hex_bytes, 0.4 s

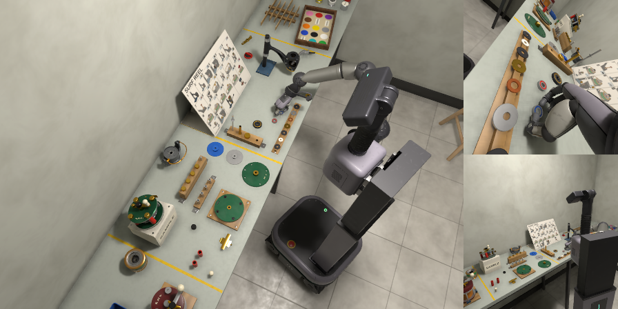R 248 1513 1103, 0 100 0, -83 0 -56, 9, tips 15 23 91, 15 53 92, 6 37 55, -8 34 50. Base. Camera 1515, 0 87 50, 100 0 0

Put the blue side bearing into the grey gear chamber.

77F7766B595271D80FFFF8008008008008008008008077F48008177DE800800800
